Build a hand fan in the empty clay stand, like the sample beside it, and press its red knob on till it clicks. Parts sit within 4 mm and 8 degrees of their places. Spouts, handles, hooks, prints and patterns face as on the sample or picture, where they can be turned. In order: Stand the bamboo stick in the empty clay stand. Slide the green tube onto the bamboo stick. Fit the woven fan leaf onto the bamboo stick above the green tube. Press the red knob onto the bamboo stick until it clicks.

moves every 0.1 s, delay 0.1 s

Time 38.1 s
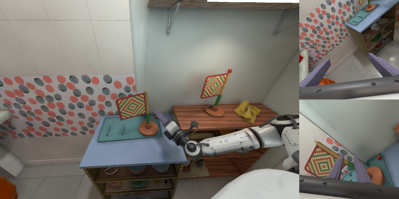C533 R507602373451505587543588519034e606564307 L357585225512557581587533464128e409574134 E468533

R506506507477507520500
R506506508477508520500
R506506509477508520500
R505505509477509520500e500488503
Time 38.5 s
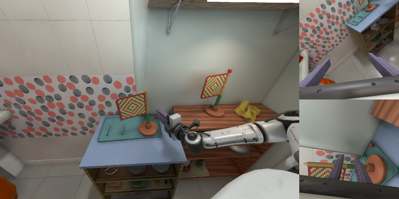C533 R509605377457525587508597476034e607559307 L357585225512557581587533464128e409574134 E468533

R504506510477510519500
R504506511478511518500
R503507511478512518500
R503507512478513518500
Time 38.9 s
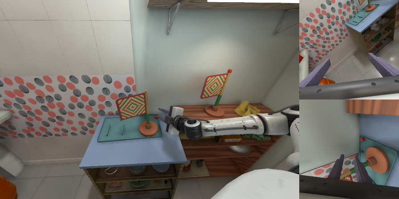C533 R511607381460540582479583449034e607557308 L357585225512557581587533464128e409574134 E468533

R502507512478514517500
R501507512479514516500
R501508513479516516500
R501509513478517515500
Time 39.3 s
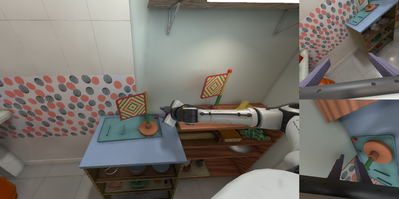C533 R512611387464558573444549433034e604558311 L357585225512557581587533464128e409574134 E468533

R501510514478517514500
R500511515477517512500
R499515517476516508500
R498517519477513504500
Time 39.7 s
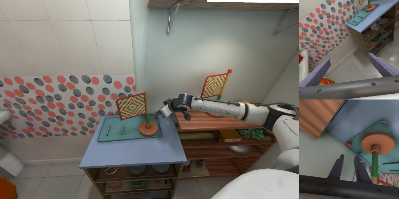C533 R512615393468572561422517439034e599561315 L357585225512557581587533464128e409574134 E468533

R496521520483506500500
R495522518490501498500
R497519513495500498500
R499514508
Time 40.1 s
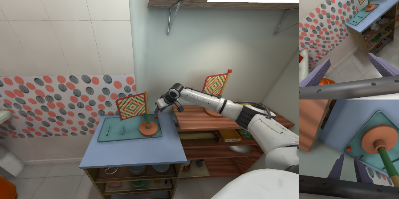C533 R510624402473587542416499446034e583567323 L357585225512557581587533464128e409574134 E468533

R500507503
hold
R500500500
hold
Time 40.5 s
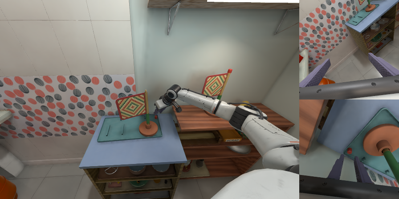C533 R510627403473587542416500446034e582568323 L357585225512557581587533464128e409574134 E468533

R500501500
R500503501
R499507502
R498514503
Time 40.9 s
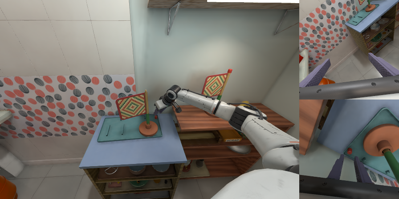C533 R510629404473587542416500446034e582568323 L357585225512557581587533464128e409574134 E468533

R497520504
R497520505
R498515504
R498511502
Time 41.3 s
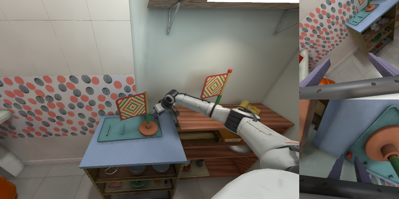C533 R509637406473587542416500446034e578572323 L357585225512557581587533464128e409574134 E468533

R499507501
R500504501
hold
hold
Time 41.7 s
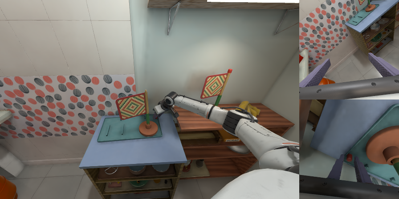C533 R508639406473587542416500446034e577573323 L357585225512557581587533464128e409574134 E468533

R500499500500499500466
hold
hold
hold
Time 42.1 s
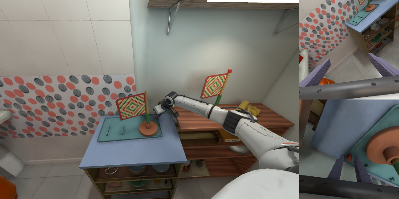C533 R508639406473587542416500445023e578572323 L357585225512557581587533464128e409574134 E468533

hold
hold
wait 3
R499495499e501495502
R499487499
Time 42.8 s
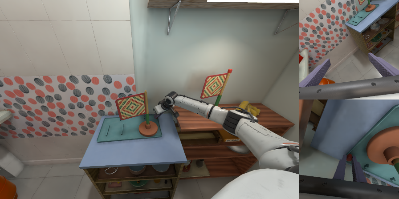C533 R508638406473587542416500446018e578572324 L357585225512557581587533464128e409574134 E468533

R502475499
R503464498
R503453494501501500500
R503444491
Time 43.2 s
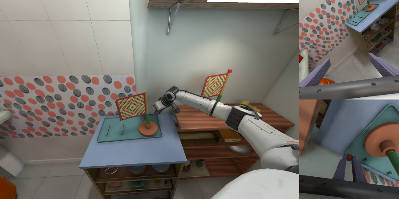C533 R509626405473586542416500446018e582566324 L357585225512557581587533464128e409574134 E468533

R502440488501500500500
R499441485
R497442482501500501500e506481502
R494442480e501481504
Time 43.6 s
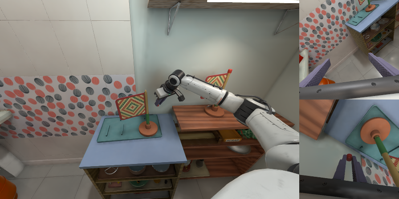C533 R509599399473585544416501446018e586558325 L357585225512557581587533464128e409574134 E468533

R491443478e493483507
R486445476e485484510
R481448475499500499500e479483512
R477451475
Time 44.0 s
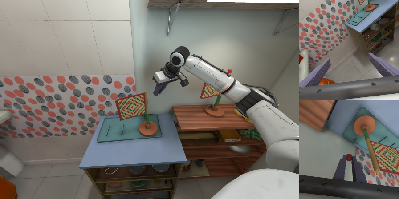C533 R505577390472585545416501446018e583552327 L357585225512557581587533464128e409574134 E468533

R474460477498500499500
R473471480
R479487487
R488499493499500500500
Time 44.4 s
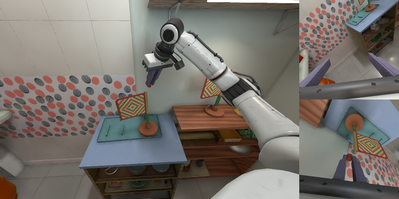C533 R493558379473586543416501446018e568545333 L357585225512557581587533464128e409574134 E468533

R495503498
hold
hold
R500500500
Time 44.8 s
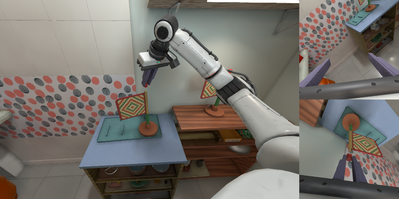C533 R491559378473587542416500446018e567545333 L357585225512557581587533464128e409574134 E468533

hold
R500502500
R500504500
R500506500
R500506499
R499505499
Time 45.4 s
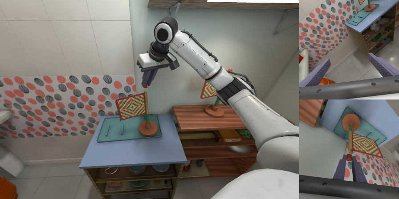C533 R491561378473587542416500446018e568546333 L357585225512557581587533464128e409574134 E468533

R499504500
R499505500
R500505500
R500505500
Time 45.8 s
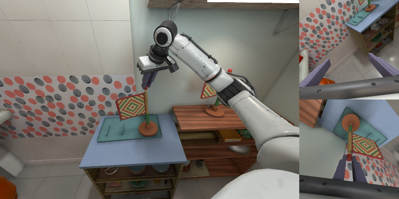C533 R491563378473587542416500446018e568547332 L357585225512557581587533464128e409574134 E468533

R501505500
R501505500
R500504500
R500503500
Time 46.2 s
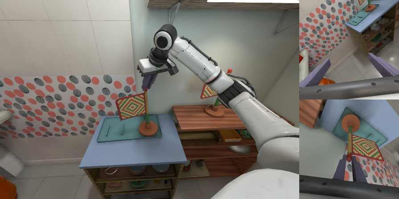C533 R491565378473587542416500446018e569548332 L357585225512557581587533464128e409574134 E468533

R500501500
hold
hold
R501501500
R502503501
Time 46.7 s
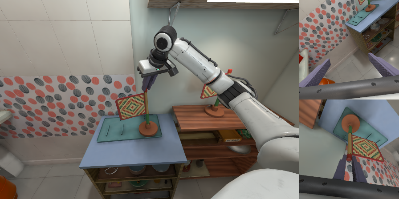C533 R491566378473587542416500446018e569548332 L357585225512557581587533464128e409574134 E468533

R503504501
R503504501
R503504501
R502507500
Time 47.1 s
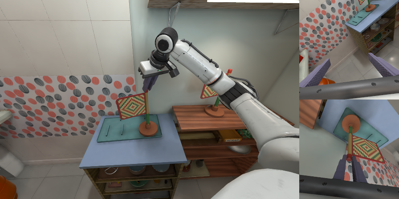C533 R492567378473586542416500446018e571549332 L357585225512557581587533464128e409574134 E468533

R501509500
R501511500
R501512500
R500515501
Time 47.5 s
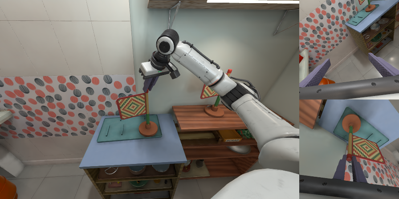C533 R492567378472586543416500446018e572550332 L357585225512557581587533464128e409574134 E468533

R500517501
R501520500
R502522500
R502524500
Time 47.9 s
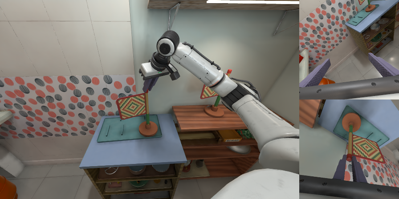C533 R492567379471585545416500446018e573550332 L357585226512557581587533464128e409574134 E468533

R501526500
hold
hold
hold
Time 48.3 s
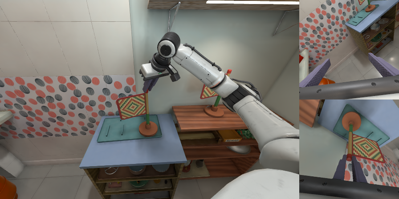C532 R492567379471584546416500446018e573551332 L357585226512557581587534464128e409574135 E468533

R502518500
R501512499
R500506499
R500502498496500498518
hold
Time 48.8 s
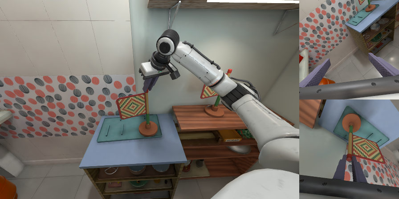C533 R492567378473586543416500446018e571550332 L357585225512557581587533464128e409574134 E468533

hold
R500501500
R500499500
R501495497
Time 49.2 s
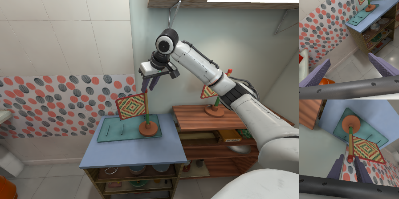C533 R492567378473587542416500446036e571550332 L357585225512557581587533464128e409574134 E468533

R503491494500500500524
R505482489e503489500
R508473484e504483500
R512463481501499500500e508476498 Le500500500
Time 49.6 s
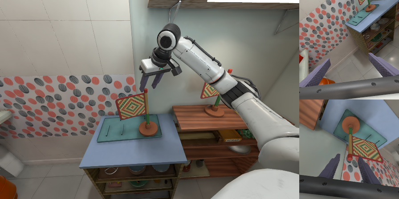C533 R494563375473587542416500446060e572547332 L357585225512557581587533464128e409574134 E468533

R514458479e511469496
R512461482e509466495
R509468487499501500500e508470494
R506479492e503479496
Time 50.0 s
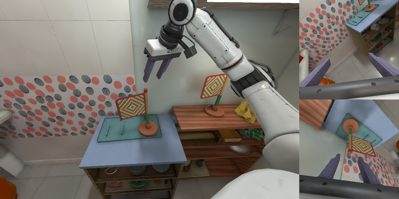C533 R499544366473586543416500446060e576531330 L357585225512557581587533464128e409574134 E468533

R504488495e501490498
R502495498e500495499
R500499500e501497499
Re500500500
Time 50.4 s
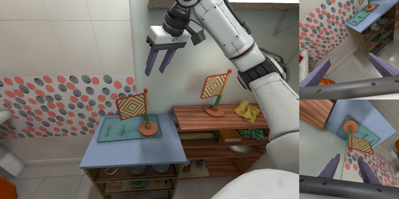C533 R501539364473587542416500446060e577528329 L357585225512557581587533464128e409574134 E468533

hold
R500500500
hold
hold
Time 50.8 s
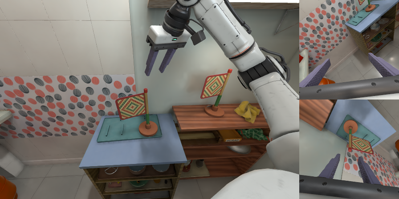C533 R501539364473587542416500446060e577528329 L357585225512557581587533464128e409574134 E468533

hold
hold
hold
hold
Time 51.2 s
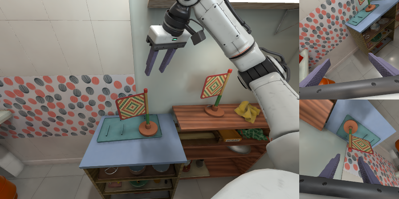C533 R501539364473586542416500446060e577528329 L357585225512557581587533464128e409574134 E468533

hold
hold
hold
hold
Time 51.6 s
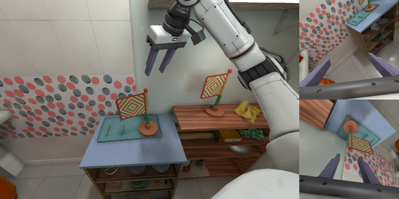C533 R501539364473586542416500446060e577528329 L357585225512557581587533464128e409574134 E468533

done
